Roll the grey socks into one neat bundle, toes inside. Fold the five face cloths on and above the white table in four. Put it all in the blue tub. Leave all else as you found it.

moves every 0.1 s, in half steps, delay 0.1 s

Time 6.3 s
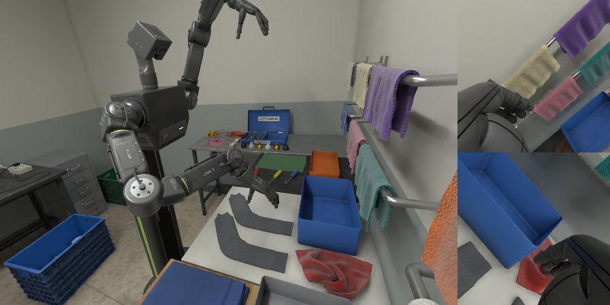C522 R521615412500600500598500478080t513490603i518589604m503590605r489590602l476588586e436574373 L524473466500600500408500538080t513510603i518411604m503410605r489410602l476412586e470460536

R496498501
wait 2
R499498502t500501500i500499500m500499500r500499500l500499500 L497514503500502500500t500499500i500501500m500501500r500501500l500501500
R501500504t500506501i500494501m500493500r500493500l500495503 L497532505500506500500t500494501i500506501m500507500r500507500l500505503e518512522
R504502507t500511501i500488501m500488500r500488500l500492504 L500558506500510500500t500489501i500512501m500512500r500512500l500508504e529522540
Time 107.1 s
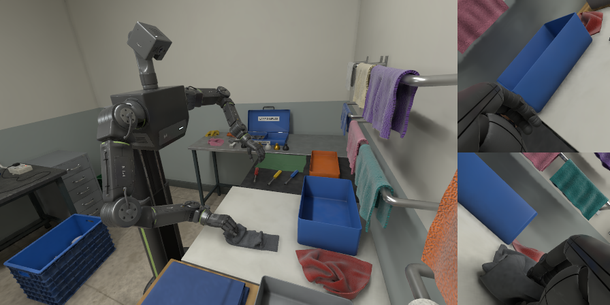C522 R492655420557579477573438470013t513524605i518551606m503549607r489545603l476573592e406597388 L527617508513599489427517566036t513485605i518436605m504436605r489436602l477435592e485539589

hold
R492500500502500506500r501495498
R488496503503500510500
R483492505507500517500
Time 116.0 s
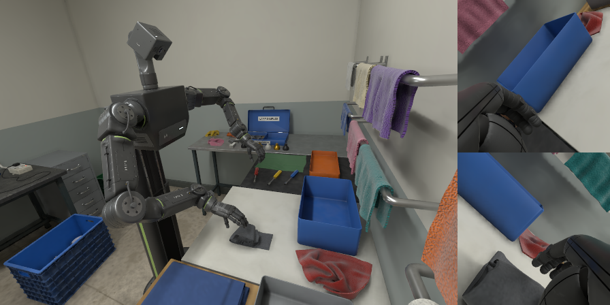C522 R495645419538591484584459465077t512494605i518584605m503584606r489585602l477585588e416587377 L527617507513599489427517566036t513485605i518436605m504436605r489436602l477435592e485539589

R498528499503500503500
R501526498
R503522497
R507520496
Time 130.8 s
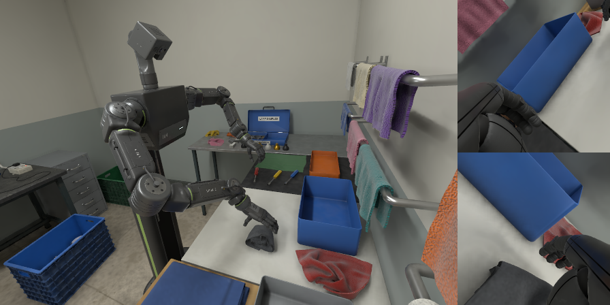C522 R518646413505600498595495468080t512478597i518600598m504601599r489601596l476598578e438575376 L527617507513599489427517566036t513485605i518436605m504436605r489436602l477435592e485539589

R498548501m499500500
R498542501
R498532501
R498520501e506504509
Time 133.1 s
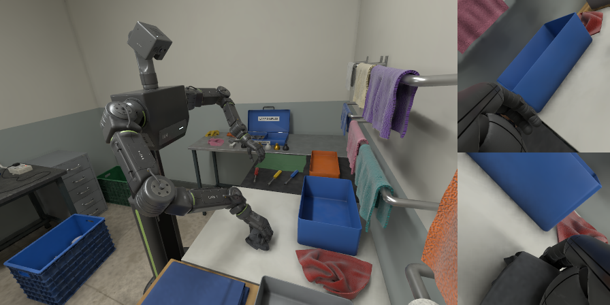C522 R519656414505600498595495469041t513510605i518564605m503564605r489564602l477571592e439579380 L527617507513599489427517566036t513485605i518436605m504436605r489436602l477435592e485539589

Rt501506499i500493499m500496499r500492500l500491500
Rt501510498i500491498m500494499r500492500l500493500
Rt501511498i500492498m500494499l500496500
Rt500509498i500493499m500495499r500495500l500496500
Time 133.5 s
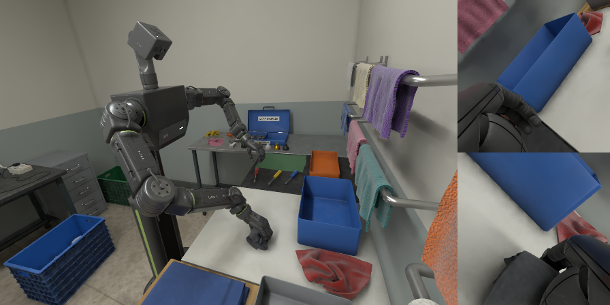C522 R519656414505600498595495469030t513516604i518558605m503560605r489558602l477558592e439579380 L527617507513599489427517566036t513485605i518436605m504436605r489436602l477435592e485539589

Rt500505500i500496500r500495500l500496500
Rt500502500m500498500
Rt500501500i500498500r500496499l500497500
Rt500501500m500498501r500496499
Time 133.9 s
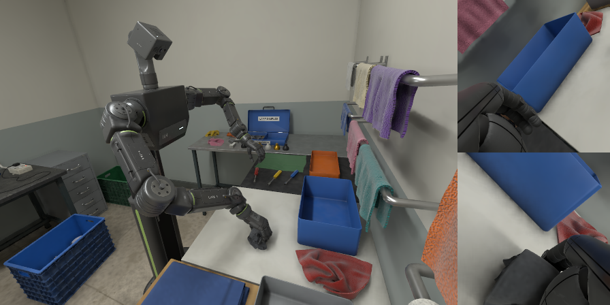C522 R519655414505600498595495469023t513519604i518555605m503556604r489553603l477553592e439579380 L527617507513599489427517566036t513485605i518436605m504436605r489436602l477435592e485539589

Rt499501500i500498500l500498500
Rt499501500
Rr501497500l500499500
Rm500499500l500499500
hold
Rt500502500r500497499
hold
hold
Rl500499500
hold
hold
hold
Rt499502500
hold
hold
hold
Rm500499500
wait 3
Ri500498500
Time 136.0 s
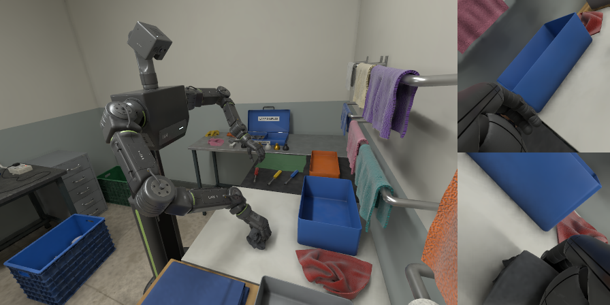C522 R519655414505600498595495469025t513516605i518554605m503553605r489550602l476549592e439579380 L527617507513599489427517566036t513485605i518436605m504436605r489436602l477435592e485539589

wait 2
R498498499t500503500r500497500
R498486499
R498470499m500499500
R499448498500502500500i500498500l500499500
R502432499t499504500
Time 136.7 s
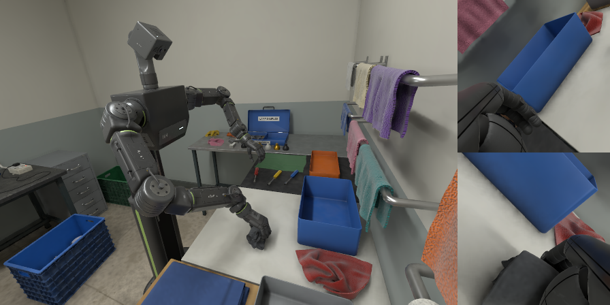C522 R519653414505600498595495469024t513516605i518554605m503553605r489549603l476549592e439579380 L527617507513599489427517566036t513485605i518436605m504436605r489436602l477435592e485539589

R504420499500504500500m500499500
R506416500500504500500i500497500r501498499l501499500e510466477
R508416500500506500500t500505499m500498499r501497499l501498500e513464480
R513416501500508500500i500496499r500496499
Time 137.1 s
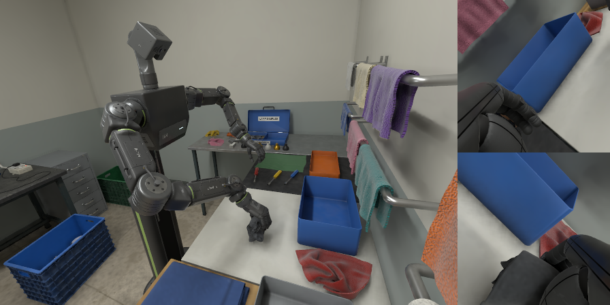C522 R520641414505600498594495466023t513517605i518553606m503552605r489548603l477548592e439575376 L527617507513599489427517566036t513485605i518436605m504436605r489436602l477435592e485539590

R516416500500510500500t500505499m500498500
R520418499500510500500
R524418498500510500500
R531418498500510500500
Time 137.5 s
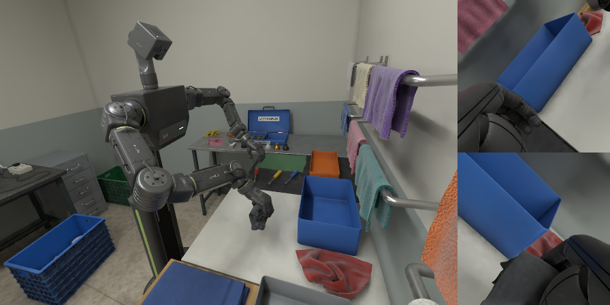C522 R523628414505600498592495462021t513517605i518552606m503551605r489546603l477547592e442570374 L527617507513599489427517566036t513485605i518436605m504436605r489436602l477435592e485539589

R534418497500510500500e535466505
R536422496500510500500e536462505
R532434496500510500500e536458505
R526448497500508500500e534458503
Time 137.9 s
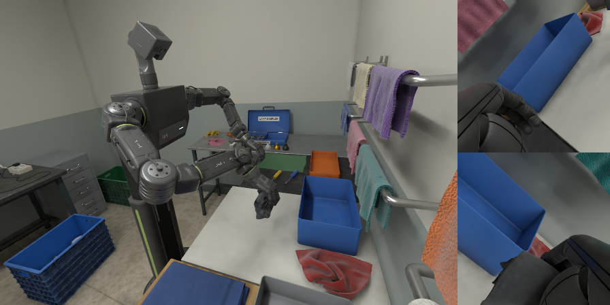C522 R528615413505600498590495457021t513517605i518552606m503551605r489546603l477547592e447565374 L527617507513599489427517566036t513485605i518436605m504436605r489436602l477435592e485539589

R516466500e523466502
hold
hold
hold
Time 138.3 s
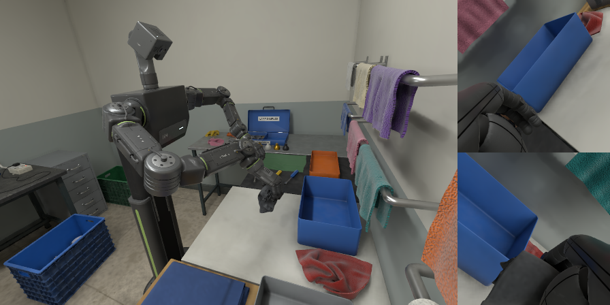C522 R531610413505600498589495454021t513517605i518552606m503551605r489546603l477547592e451559375 L527617508513599489427517566036t513485605i518436605m504436605r489436602l477435592e485539590

hold
R498498499
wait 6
B501500502
B503500504
B505500506
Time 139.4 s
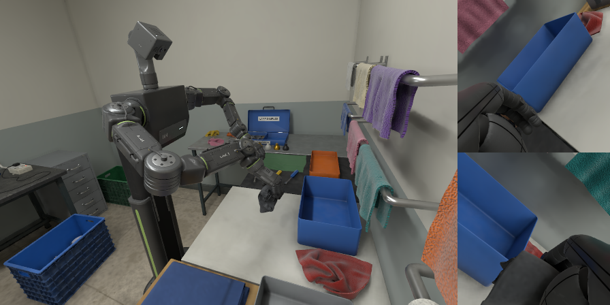C522 R532609413505600498589495454021t513517605i518552606m503551605r489546603l477547592e451559375 L527617508513599489427517566036t513485605i518436605m504436605r489436602l477435592e485539590

B506499508
B506499510
B507499511
B509499512
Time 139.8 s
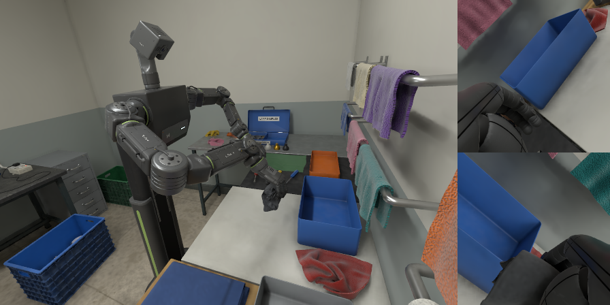C522 R536610415505600498590495456021t513517605i518552606m503551605r489546603l477547592e456559375 L529617509513599489426517565036t513485605i518436605m504436605r489436602l477435592e484539590

B510499513
B510500514
B510500515
B510499515
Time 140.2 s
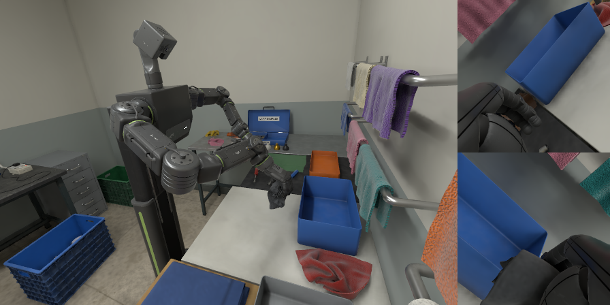C522 R542610418505600498592495460021t513517605i518552606m503551605r489546603l477547592e464559375 L531617512513599490423517562036t513485605i518436605m504436605r489436602l477435592e484539591

B510499515
B510499514
B509499513
B508499512
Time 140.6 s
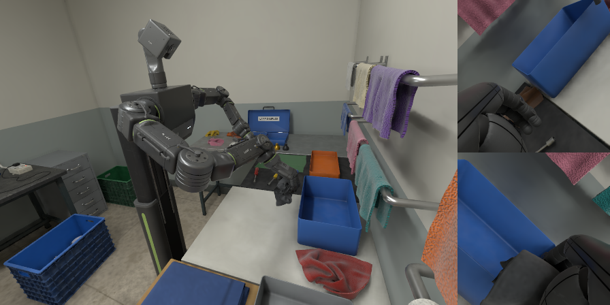C522 R549609423505600498593495464021t513517605i518552606m503551605r489546603l477547592e473559376 L534617516514599490420517558036t513485605i518436605m504436605r489436602l477435592e483539593

B507500511
B507500509
B506499508
B504499506
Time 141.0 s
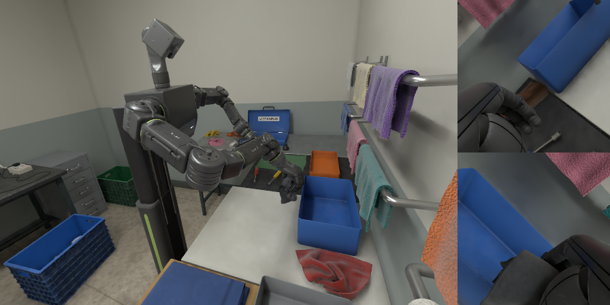C522 R554610426505600498594495467021t513517605i518552606m503551605r489546603l477547592e479559376 L535617519514599491418517555036t513485605i518436605m504436605r489436602l477435592e482539594

B502500504
hold
B503500504
B506499508
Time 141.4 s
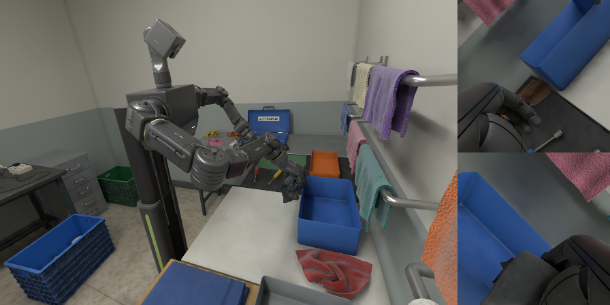C522 R555610427505600498595495469021t513517605i518552606m503551605r489546603l477547592e482559377 L536617520514599491418517554036t513485605i518436605m504436605r489436602l477435592e482539594

B506499509
hold
hold
hold
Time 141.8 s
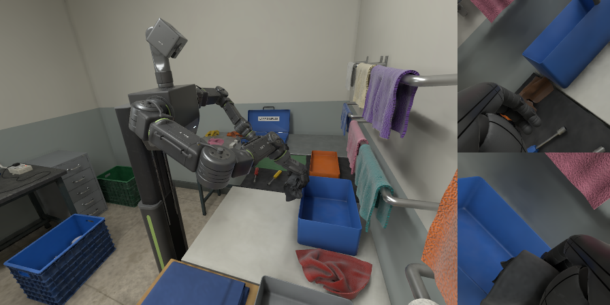C522 R559610429505600498595495470021t513517605i518552606m503551605r489546603l477547592e486559377 L538618521514599491417517553036t513485605i518436605m504436605r489436602l477435592e481539595

hold
hold
hold
hold
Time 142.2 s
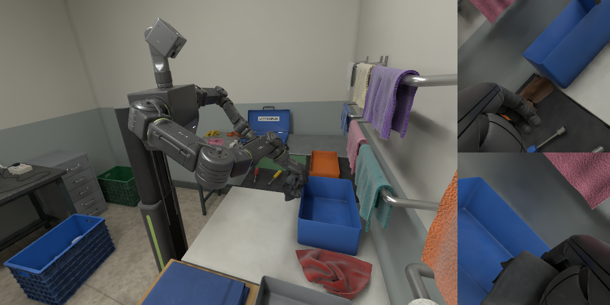C522 R558609429505600498595495470021t513517605i518552606m503551605r489546603l477547592e486559377 L537617522515599491417517553036t513485605i518436605m504436605r489436602l477435592e481539595

hold
hold
hold
hold
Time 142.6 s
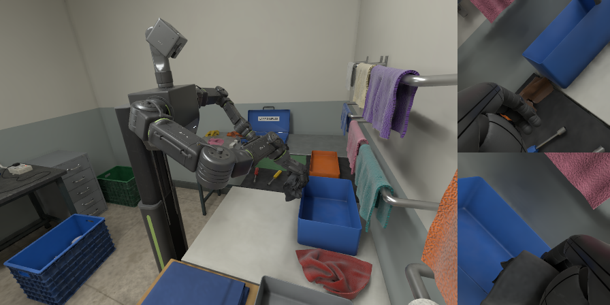C522 R558610429505600498595495470021t513517605i518552606m503551605r489546603l477547592e486559377 L537617521514599491417517553036t513485605i518436605m504436605r489436602l477435592e481539595

hold
hold
R506498492499500498500
R518500483498502494500
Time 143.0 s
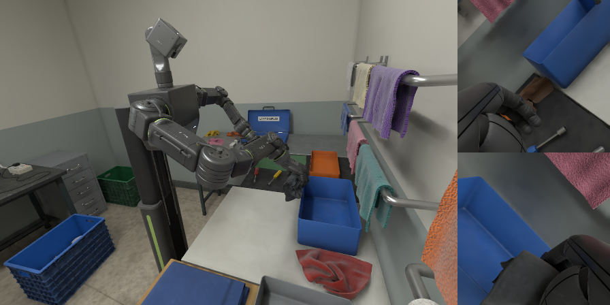C522 R558610429505600498595495470021t513517605i518552606m503551605r489546603l477547592e486559377 L537617521514599491417517553036t513485605i518436605m504436605r489436602l477435592e481539595

R534500472497504490500
R546502463497504488500
R555502456494504487500
R558502453494504487500
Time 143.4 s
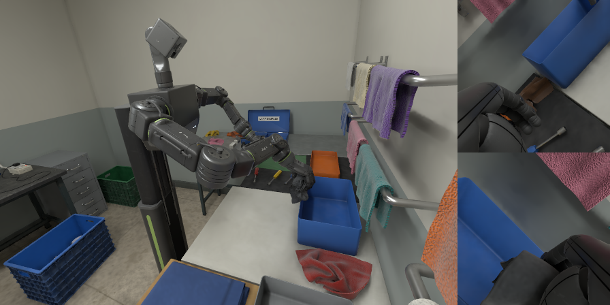C522 R564610425509600497594490469021t513517605i518552606m503551605r489546603l477547592e486559378 L537617521514599491417517553036t513485605i518436605m504436605r489436602l477435592e481539595

R558502453496504485500
R558502453496506485500e509498512
R557502451496506485500e510500514
R556502454494506485500e513498517
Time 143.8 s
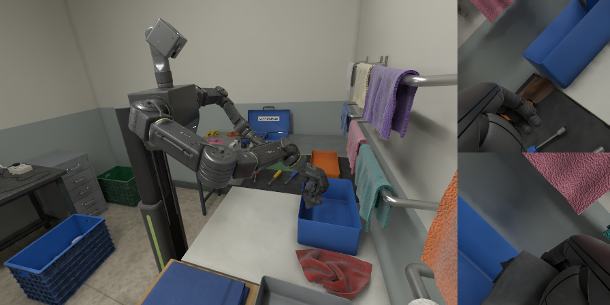C522 R574611418517598494593482467021t513517605i518552606m503551605r489546603l477547592e487559379 L537617521514599491417517553036t513485605i518436605m504436605r489436602l477435592e481539595

R549502460494504487500
R537500469497502488500
R523500479498502492500
hold
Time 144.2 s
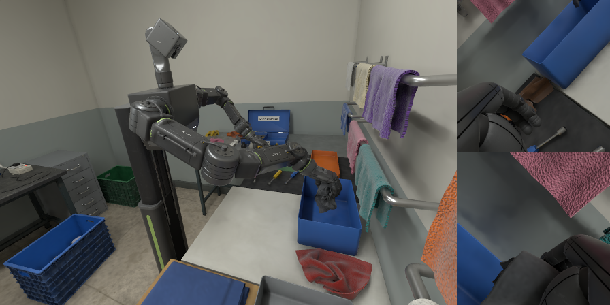C522 R583611411523597491591476465021t513517605i518552606m503551605r489546603l477547592e489559381 L537617521514599491417517553036t513485605i518436605m504436605r489436602l477435592e481539595

hold
hold
R498498499
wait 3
R496504499
R496510499e501512502 L498496499e496508501
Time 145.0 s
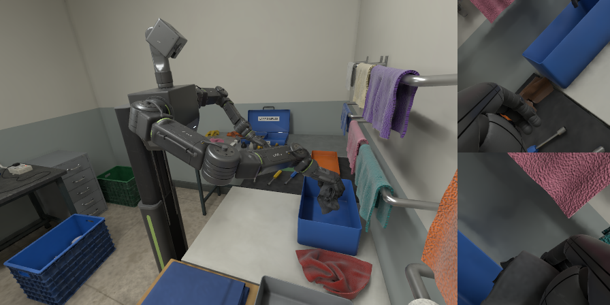C522 R584611411524597491590474465021t513517605i518552606m503551605r489546603l477547592e489559382 L537617521514599491417517553036t513485605i518436605m504436605r489436602l477435592e481539595

R498520499e502520501 Le493514504
R498528499e502530501 Le487522506
R498536499e502538501 Le486528508
R498542499e501544502 Le482532509
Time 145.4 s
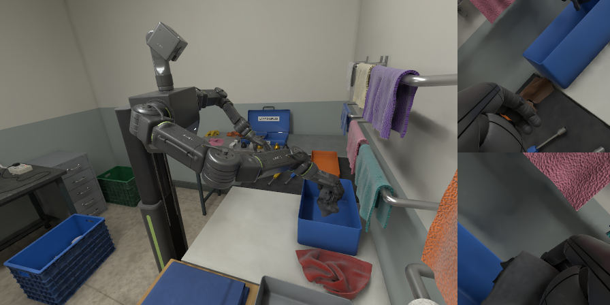C522 R584615411524597491590474465021t513517605i518552606m503551605r489546603l477547592e489562382 L537617521514599491417517553036t513485605i518436605m504436605r489436602l477435592e480541595

R498546499e501550502 Le481536507
R498550499e501552502 Le479540508
R498552499e501554502 Le479542508
R498552499e501556502 Le481544507
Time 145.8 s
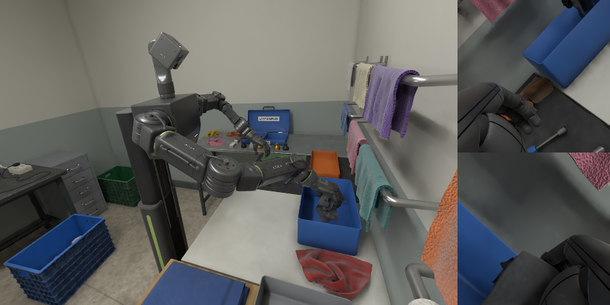C522 R584623411524597491590474465021t513517605i518552606m503551605r489546603l477547592e489569382 L537617521514599491417517553036t513485605i518436605m504436605r489436602l477435592e477546597

R498550499e501554502 Le483544507
R498548499e501550502 Le485542506
R498542499e501544502 L496500499e486538504
R498536499e501538502 Le490534503
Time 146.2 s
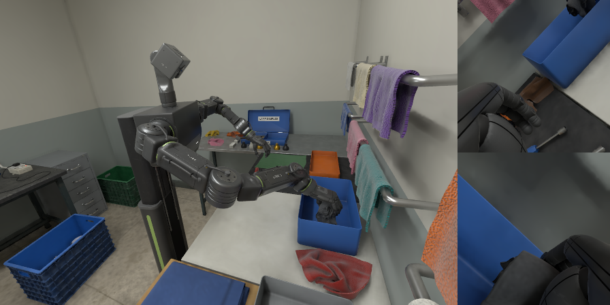C522 R584631411524597491590474465021t513517605i518552606m503551605r489546603l477547592e489578382 L537617521514599491417517553036t513485605i518436605m504436605r489436602l477435592e473553598

R498528499e501530502
R496520499e501522502 L498500501
hold
L498500499
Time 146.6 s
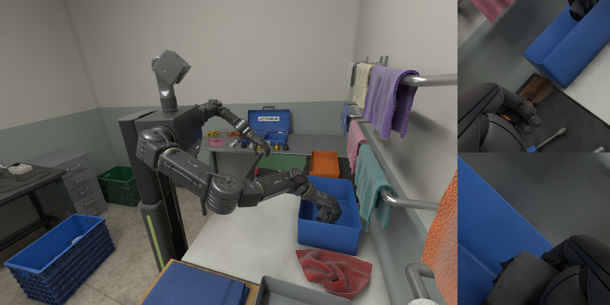C522 R583636411524597491590474465021t513517605i518552606m503551605r489546603l477547592e489583382 L537617522514599491417517553036t513485605i518436605m504436605r489436602l477435592e471558599

hold
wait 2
R503500497
R509502494
R516504490
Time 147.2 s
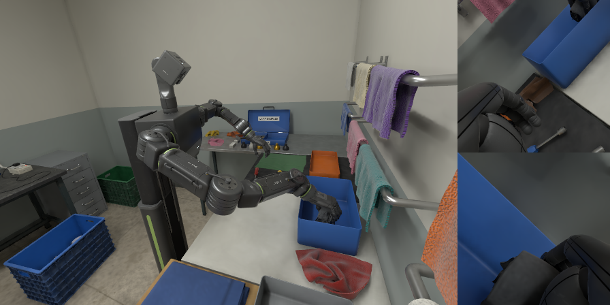C522 R584636410524597491590474465021t513517605i518552606m503551605r489546603l477547592e489584382 L537617521514599491417517553036t513485605i518436605m504436605r489436602l477435592e471558599

R521506486499502498500
R523508486
R525510485
R524512487
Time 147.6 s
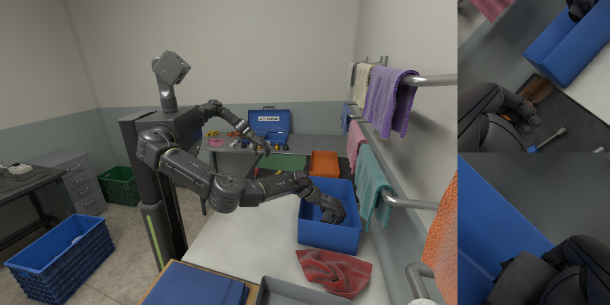C522 R587637409524597490590474464021t513517605i518552606m503551605r489546603l477547592e490584384 L537617521514599491417517553036t513485605i518436605m504436605r489436602l477435592e471558599

R519514487499502498500
R516516490
R512518491
R509518494499500498500
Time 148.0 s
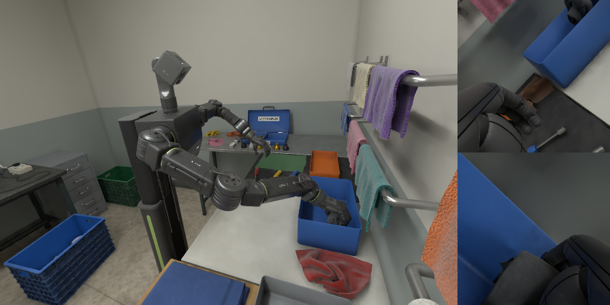C522 R591640407525596490589473464021t513517605i518552606m503551605r489546603l477547592e492585388 L537617521514599491417517553036t513485605i518436605m504436605r489436602l477435592e471558599

R505518497
R501520496501500502500
R498524499503502505500
R494526500504500507500
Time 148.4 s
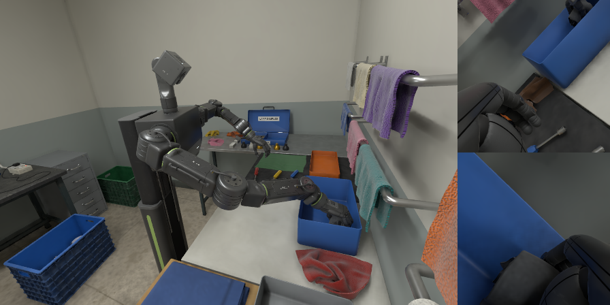C522 R592643406524597490589474464021t513517605i518552606m503551605r489546603l477547592e493586390 L537617522514599491417517553036t513485605i518436605m504436605r489436602l477435592e471558599

R492526500505500509500
R490524501506500513500
R488522501506500515500
R485520504507500517500
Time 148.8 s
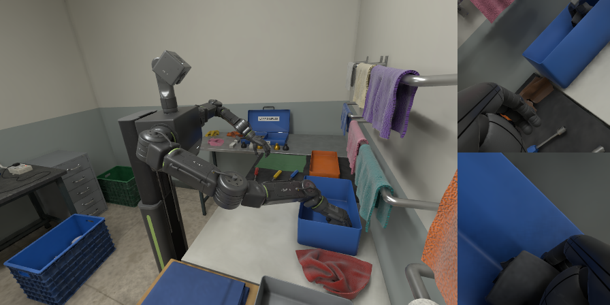C522 R591648406518598493591480463021t513517605i518552606m503551605r489546603l477547592e493587393 L537617522514599491417517553036t513485605i518436605m504436605r489436602l477435592e471558599

R483518507507500517500
R479516508507500517500
R479512506507500517500
R479508506506500513500
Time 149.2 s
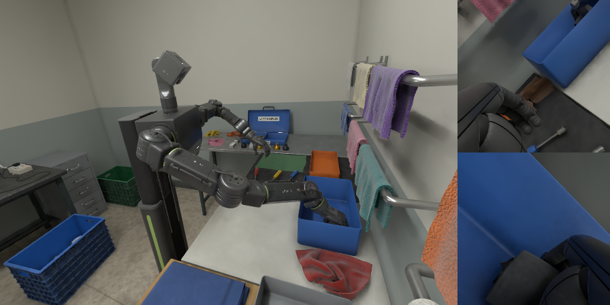C522 R589651408509600496592490462021t513517605i518552605m503551605r489546603l477547592e494587394 L537617522514599491417517553036t513485605i518436605m504436605r489436602l477435592e471558599

R483504505505500509500
hold
hold
R496500499501500502500
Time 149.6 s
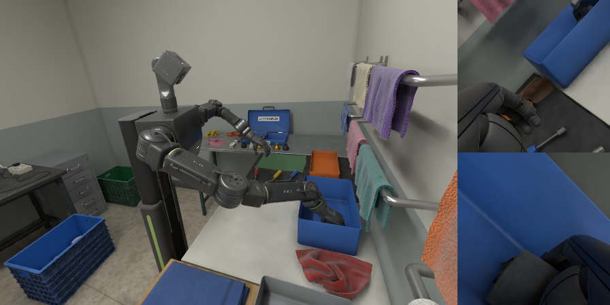C522 R586652409504600499593496462021t513517605i518551605m503551605r489546603l477547592e494587394 L537617521514599491417517553036t513485605i518436605m504436605r489436602l477435592e471558599

hold
hold
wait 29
R499498496
R503500495
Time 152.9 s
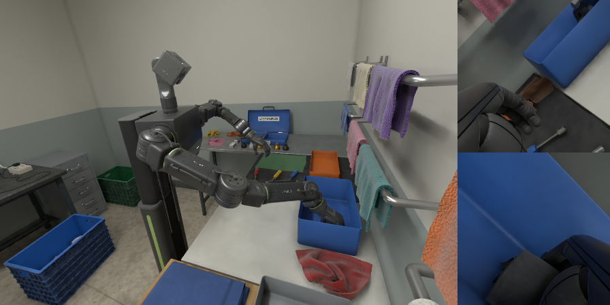C522 R586652409503600499593496462021t513517605i518551605m503551605r489546603l477547592e494587394 L537617522514599491417517553036t513485605i518436605m504436605r489436602l477435592e471558599

R506500492502500501500
R510502489
R511502487
R510504485501500502500
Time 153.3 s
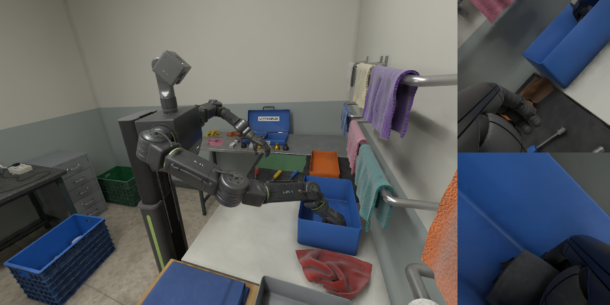C522 R587653408503600499593497462021t513517605i518551605m503551605r489546603l477547592e494587396 L537617522514599491417517553036t513485605i518436605m504436605r489436602l477435592e471558599

R510504485501500504500
R510504485
R509502487
R506500490
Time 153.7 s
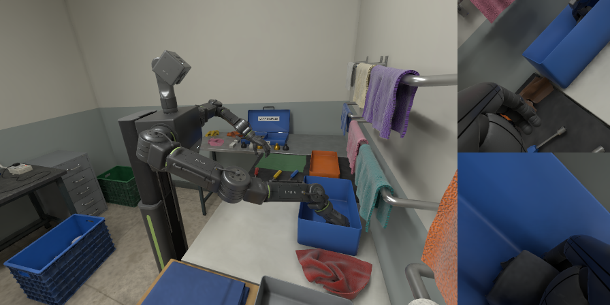C522 R590653405501600500593499463021t513517605i518551605m503551605r489546603l477547592e496587400 L537617522514599491417517553036t513485605i518436605m504436605r489436602l477435592e471558599

R502500493500502500500
hold
hold
R498498499500500500500
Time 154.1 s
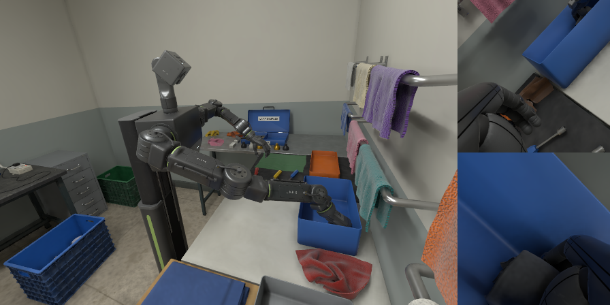C522 R591654404501600500593500462021t513517605i518551605m503551605r489546603l477547592e497586403 L537617522514599491417517553036t513485605i518436605m504436605r489436602l477435592e471558599

hold
hold
hold
hold
hold
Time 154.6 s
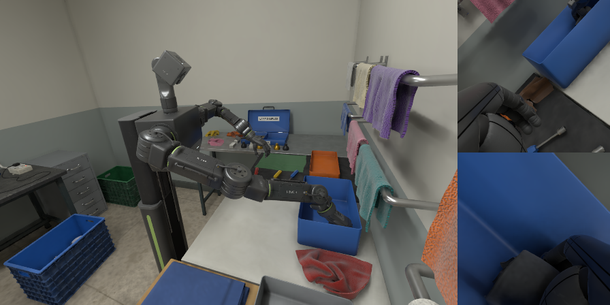C522 R591654404500600500593500462021t513517605i518551605m503551605r489546602l477547592e498586404 L537617522514599491417517553036t513485605i518436605m504436605r489436602l477435592e471558599

hold
R493498498
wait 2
R496498499
hold
